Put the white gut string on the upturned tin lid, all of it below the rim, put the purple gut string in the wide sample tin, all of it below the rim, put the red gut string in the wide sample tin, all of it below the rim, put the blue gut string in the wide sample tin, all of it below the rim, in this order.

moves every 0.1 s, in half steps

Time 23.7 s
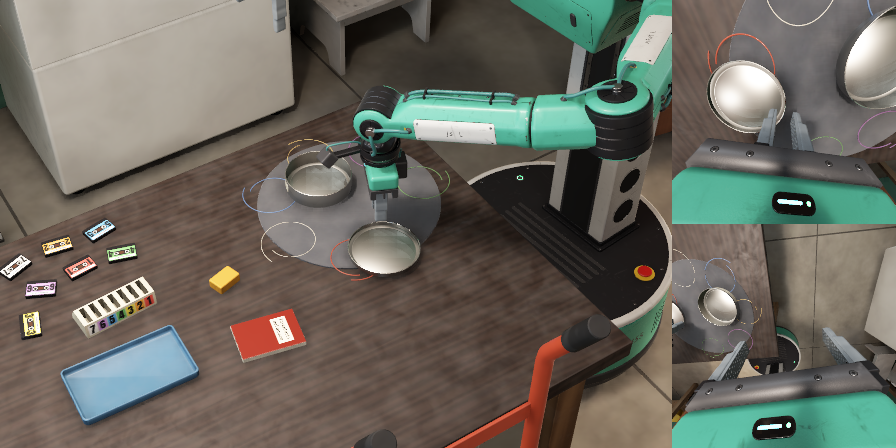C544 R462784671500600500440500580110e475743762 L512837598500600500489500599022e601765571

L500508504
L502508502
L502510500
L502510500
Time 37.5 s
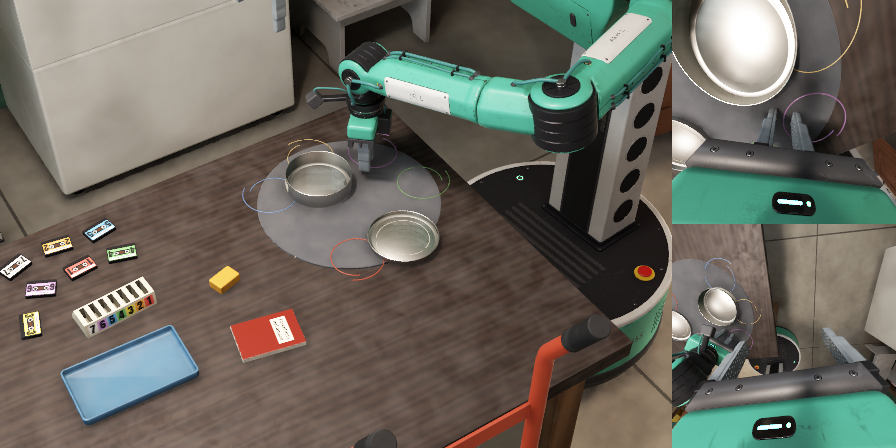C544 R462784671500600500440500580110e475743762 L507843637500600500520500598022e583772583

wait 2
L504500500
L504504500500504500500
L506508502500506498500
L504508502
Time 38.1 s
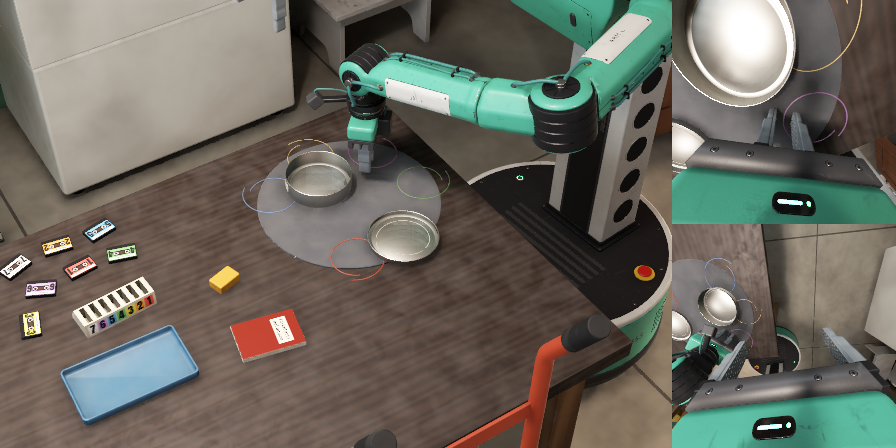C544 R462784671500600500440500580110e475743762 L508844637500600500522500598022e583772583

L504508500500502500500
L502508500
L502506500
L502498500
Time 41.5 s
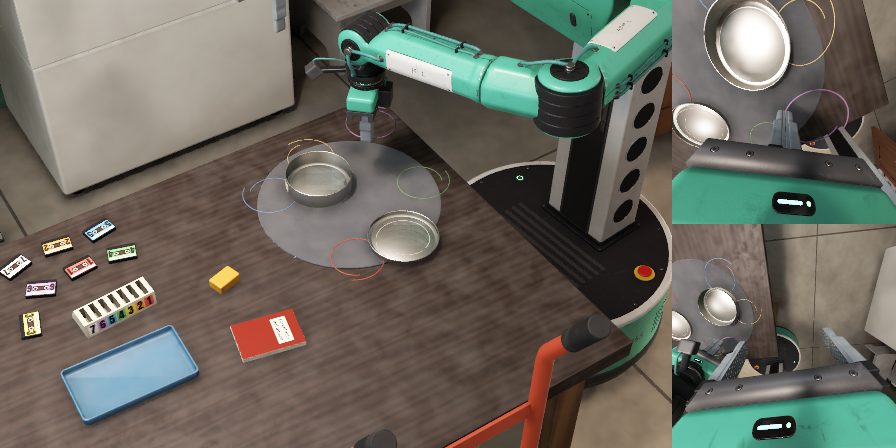C544 R462784671500600500440500580110e475743762 L508828637500600500523500597000e584764583

L490498488498496502500
L476498472494490502500
L457498447486480502500
L441498431482472502500
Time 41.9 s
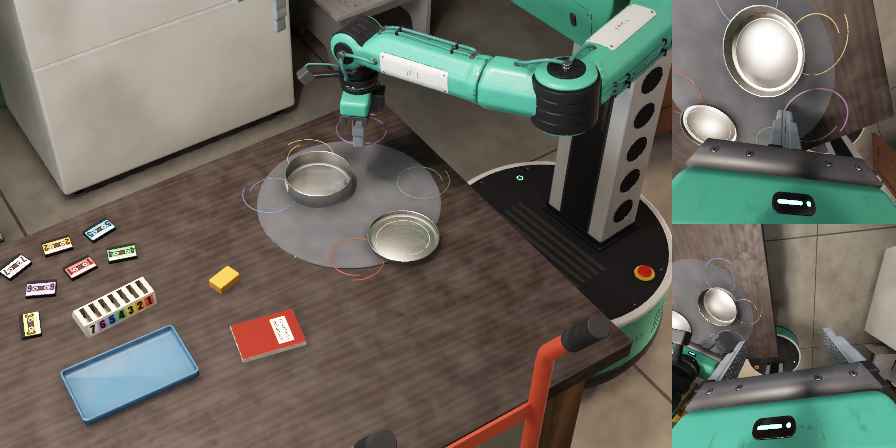C544 R462784671500600500440500580110e475743762 L503828631500600495516505599000e582763584

L431496421480470502500e461486535
L433496421480470502500
L449494437482476502500
L471498460488484502500
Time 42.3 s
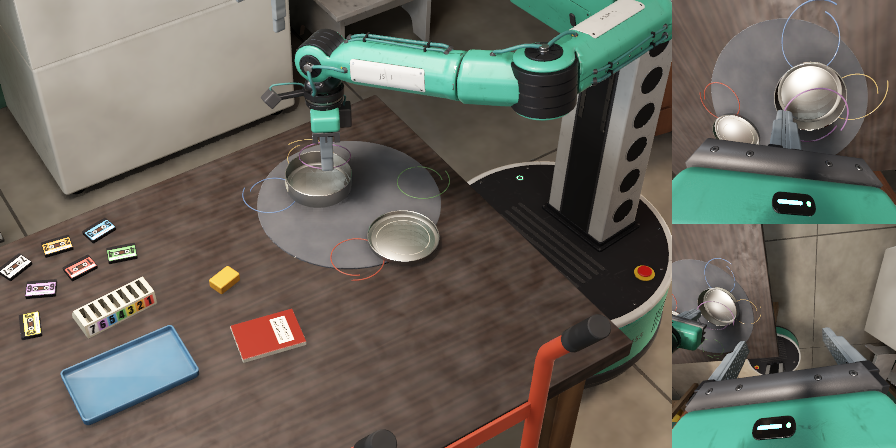C544 R462784671500600500440500580110e475743762 L489828616502598482495518598000e575761591

L486498480
L496498492496498502500
hold
L502498500
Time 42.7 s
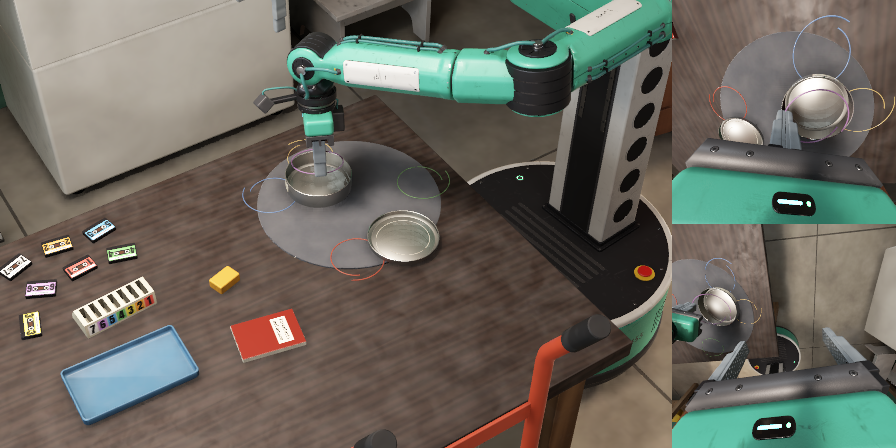C544 R462784671500600500440500580110e475743763 L487828613501598479492521597000e574761592

hold
hold
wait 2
L504510500
L506522502
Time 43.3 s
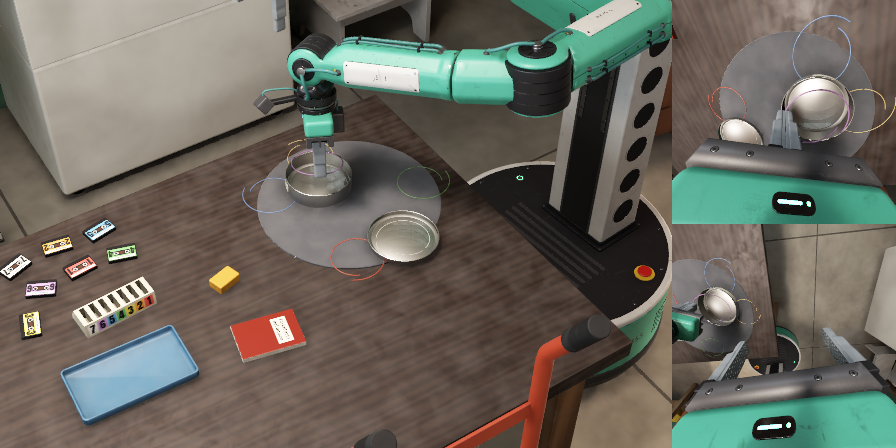C544 R462784671500600500440500580110e475743763 L487829614501598479492521597000e573762592

L506536504
L506542506500498500500
L504546508
L504542510
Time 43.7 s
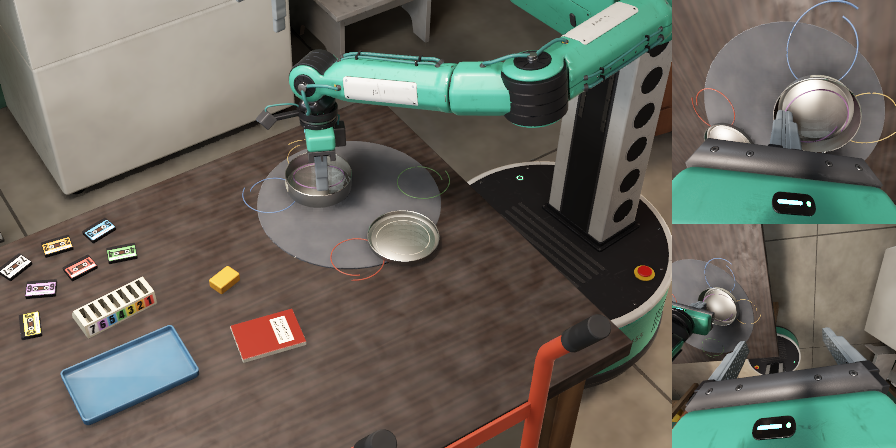C544 R462784671500600500440500580110e475743762 L487839615502598479491521597000e573767593

L502532506e494516508
L502524504500500500510
L502512500500500500509
hold
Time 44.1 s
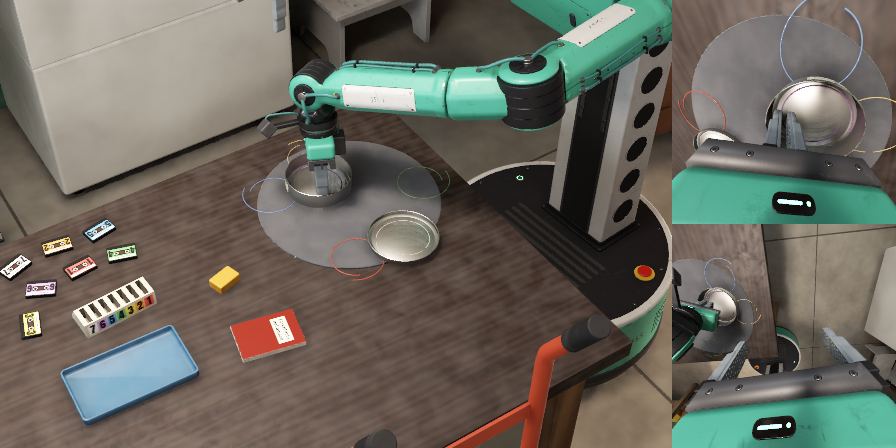C544 R462784671500600500440500580110e475743762 L487843616502598479491521597008e572769594

hold
hold
hold
L502484500502498500500
L502466500506494502500
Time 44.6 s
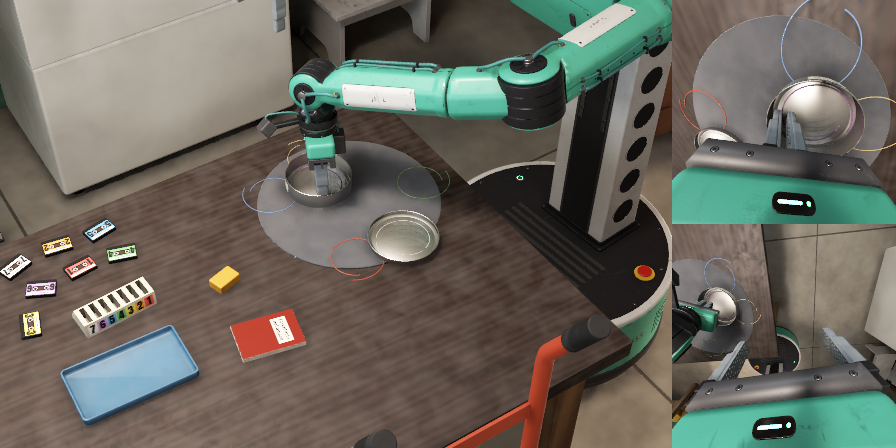C544 R462784671500600500440500580110e475743763 L487841616502598480490520598008e572769594

L504444498508488504500
L508434490512484504514
L521456462514480502500e526488472
L531490432516476502500e545506459
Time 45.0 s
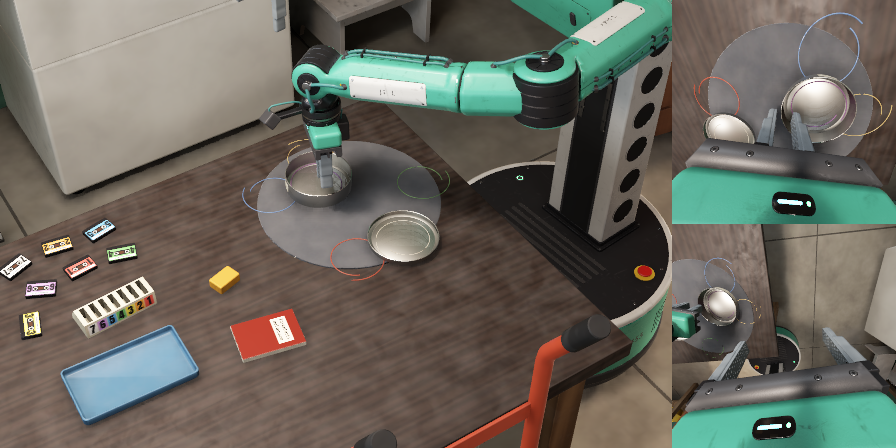C544 R462784671500600500440500580110e475743762 L489831611502599489478511597022e576765589

L537518413514476504500e551518453
L537528413514480504500e549526459
L533532422512482504500
L529534440510484502500
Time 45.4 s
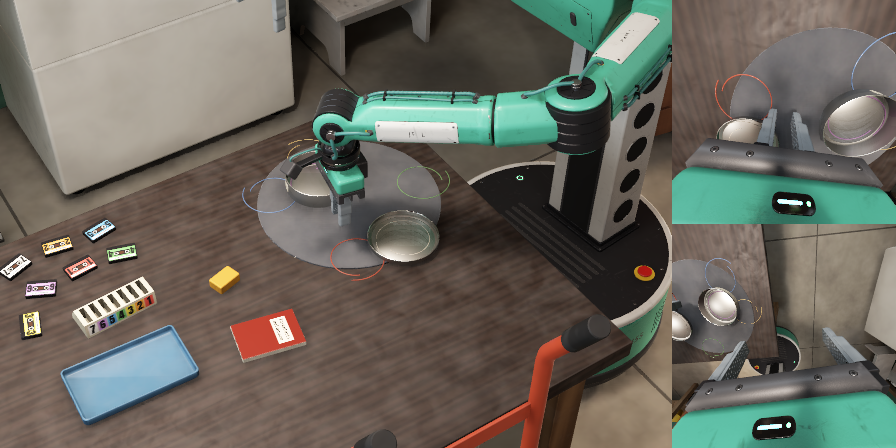C544 R462784671500600500440500580110e475743763 L496838593500600499463501593022e587769580

L519534464
L508528486
L502518498
hold
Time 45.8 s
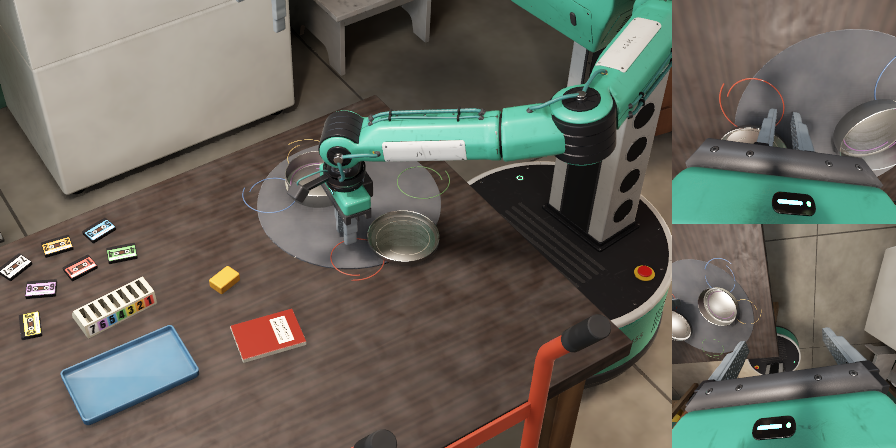C544 R462784671500600500440500580110e475743763 L497843590500600500461500592022e590773578

hold
hold
L502500500
L502506500500500502500
L502510500
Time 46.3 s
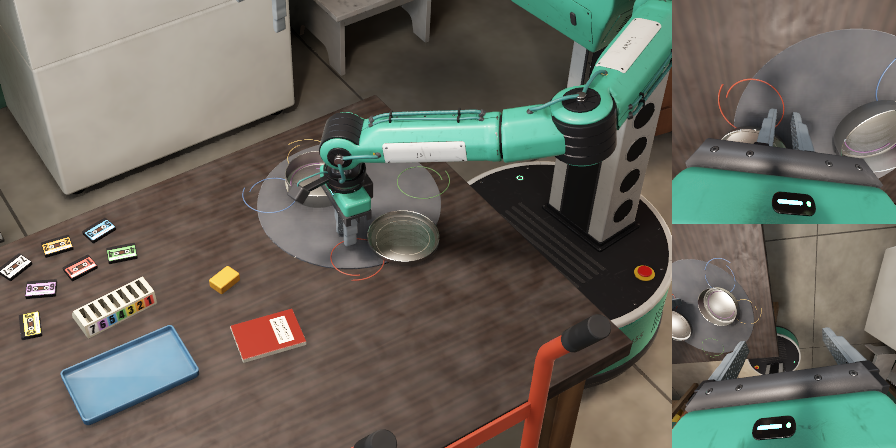C544 R462784671500600500440500580110e475743763 L497844590500600500461500592022e590774578

L504510500
L502506500
L502506500
L502506500
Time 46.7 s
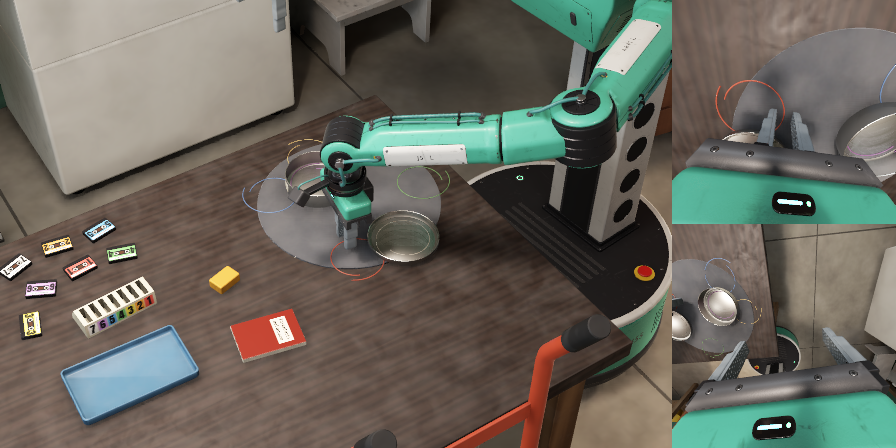C544 R462784671500600500440500580110e475743763 L497846590499600500461500592022e590775578

L502498500
hold
hold
hold
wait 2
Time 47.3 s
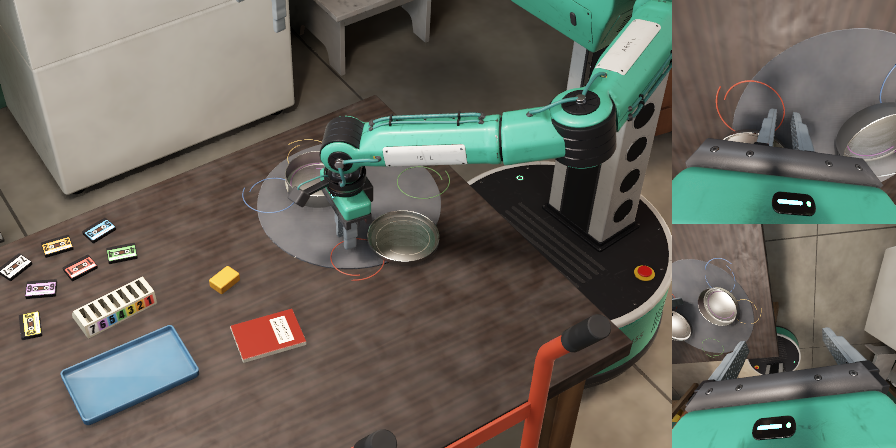C544 R462784671500600500440500580110e475743763 L497846590499600500461500592022e590775578

L504498502500500500478
hold
L502498500
hold
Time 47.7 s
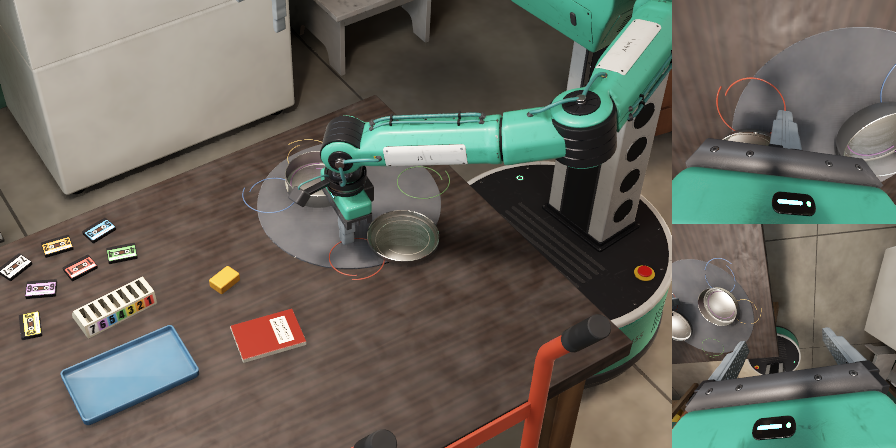C544 R462784671500600500440500580110e475743763 L497846590500600500461500592000e590775578

hold
L494494494
L484490488
L478482484
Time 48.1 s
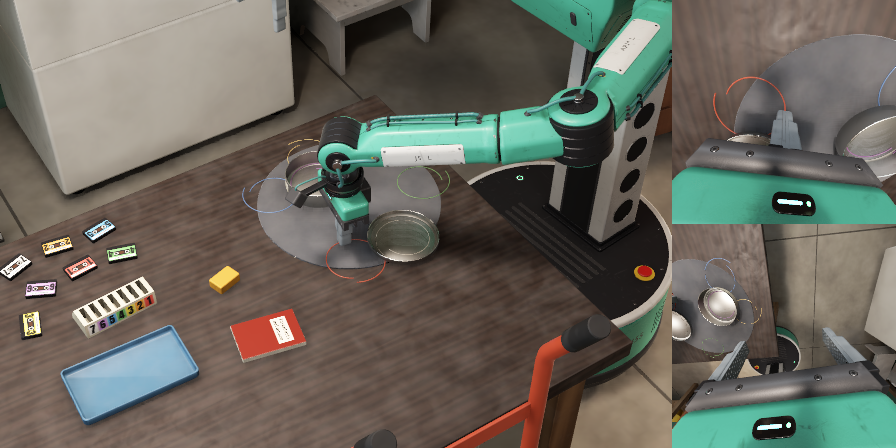C544 R462784671500600500440500580110e475743763 L496845588500600500461500592000e588775579

L478472484
L486446490
L496424494
L500428498
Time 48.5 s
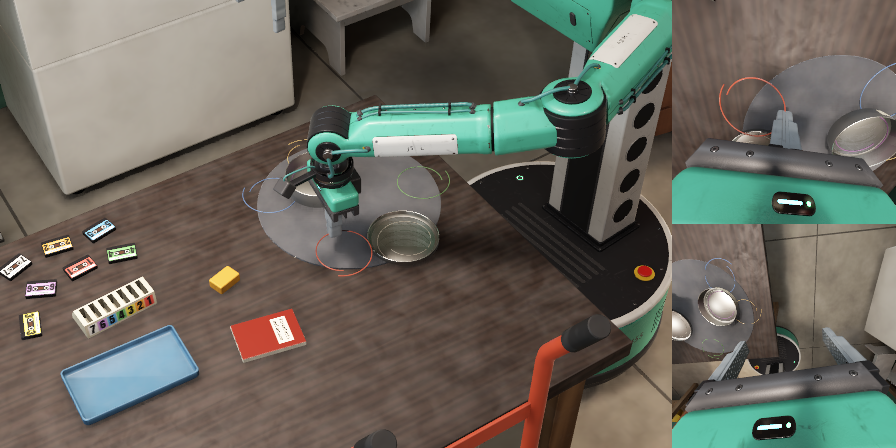C544 R462784671500600500440500580110e475743763 L492835586500600500461500592000e586771581

L500446498e494472504
L502474500
hold
hold
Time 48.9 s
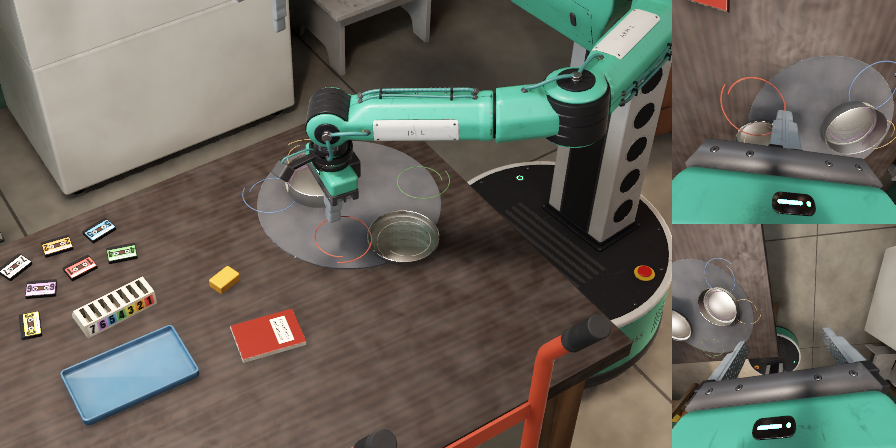C544 R462784671500600500440500580110e475743763 L492828586500600500461500592000e586767581

hold
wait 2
L498498514
L494498532504500502500
L489498562506500504500
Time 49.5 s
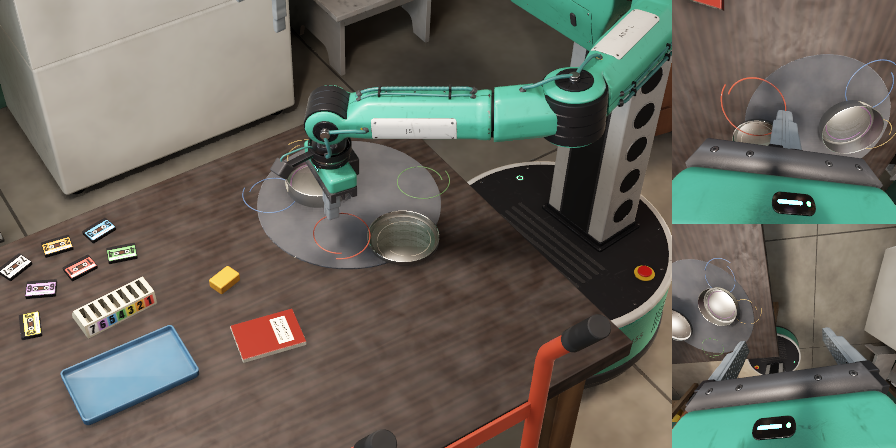C544 R462784671500600500440500580110e475743763 L491828589499600501461499592000e585767581

L483500584510498504500
L479500598510500504500e472512524
L476498604512500504500e472506526
L478498608512500506500
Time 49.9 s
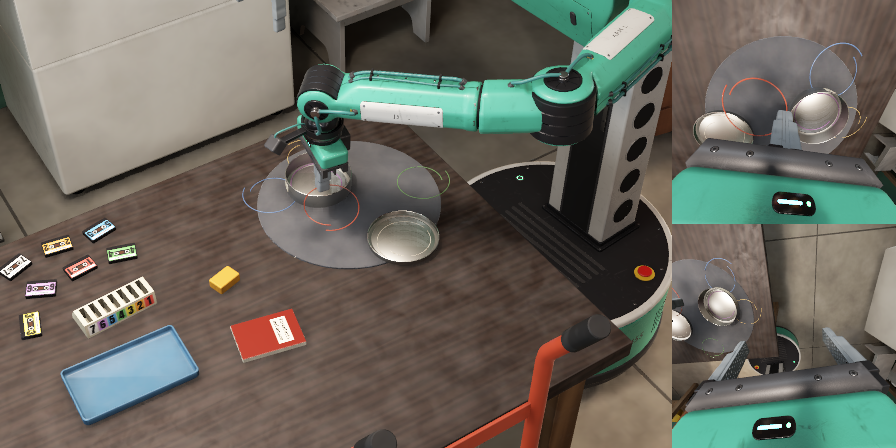C544 R462784671500600500440500580110e475743763 L487828608496600508461491592000e581768585

L479500602512498506500
L479498602512500506500
L481500592510500504500
L487498572508500502500
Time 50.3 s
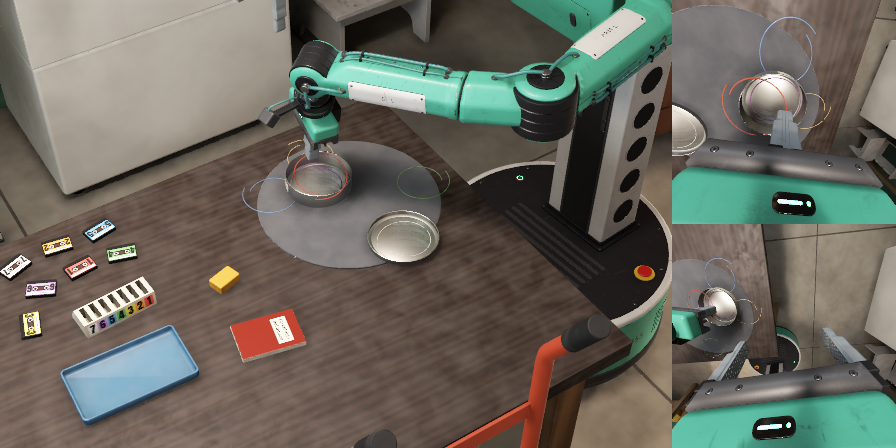C544 R462784671500600500440500580110e475743762 L482829629493598516461482590000e576771590

L491498544506500502500e484502518
L498498520
hold
hold
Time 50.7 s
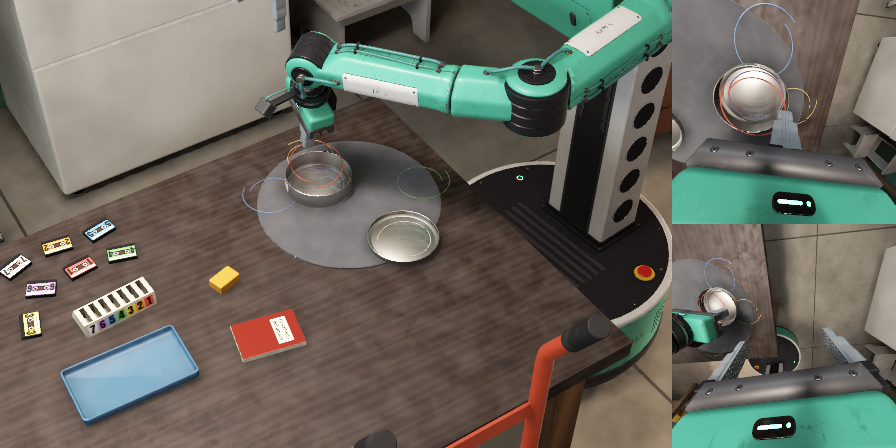C544 R462784671500600500440500580110e475743763 L481829635492598519461480590000e574771592

hold
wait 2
L504508498
L506520498
L508532496502500502500
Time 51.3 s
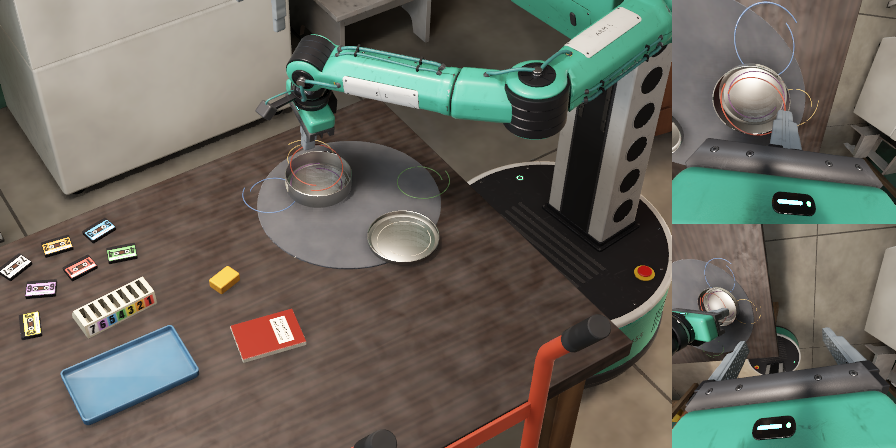C544 R462784671500600500440500580110e475743763 L481831635492598519461480590000e574772592

L508540496
L508542496
L504538496
L504532498
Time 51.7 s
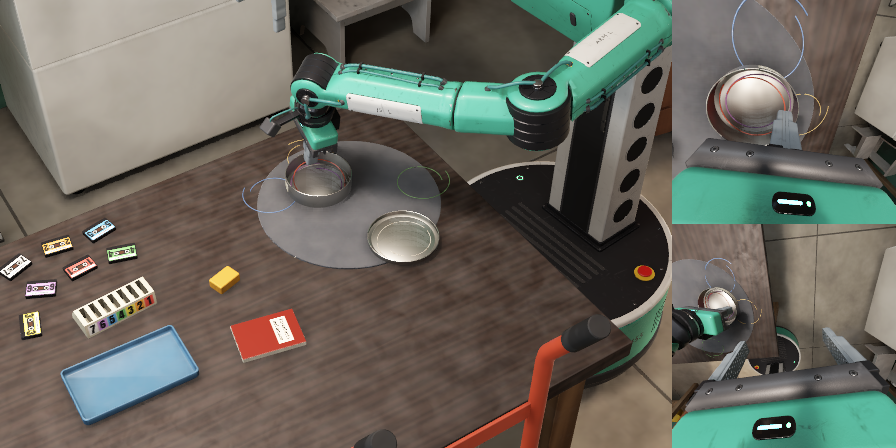C544 R462784671500600500440500580110e475743763 L482839634491598520462479590000e575778591

L504522498500500500510
L504512500500500500509
hold
hold
